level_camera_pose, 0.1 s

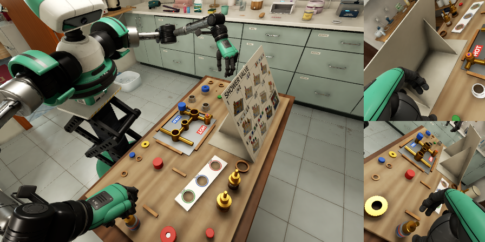R -198 465 165, -1 100 0, 58 0 81, 44, tips 14 17 125, 24 76 126, 7 76 126, -10 41 66, -21 39 59. L 162 418 756, 0 100 -1, -42 0 91, 47, tips 15 -16 125, 24 -78 125, 6 -78 125, -10 -40 66, -21 -39 60. Base. Camera 604, -6 69 72, 100 8 0
R451616291499600500558500581044t500500500i500500500m500500500r500500500l500500500 L540604439500600499458500591047t500500500i500500500m500500500r500500500l500500500 B500500500

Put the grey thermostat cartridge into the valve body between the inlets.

R451617291499600500558500581040t501504499i500498499m500498499r500500499
